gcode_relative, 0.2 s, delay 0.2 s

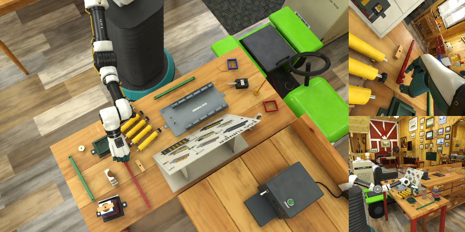R 644 -576 32, 2 -27 -96, 98 -19 7, 20, tips 15 22 124, 15 71 125, 6 43 75, -10 40 66, -21 39 59. Base. Camera 996 -631 1315, -24 26 -93, 68 73 3

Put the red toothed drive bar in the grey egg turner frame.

G91 G1 X-0.4 Y-0.3 Z-0.2 A0.0 B0.0 C0.0 S18.8
M100 (thumb) 0.4 2.9 0.0
M100 (index) 0.5 -3.3 0.4
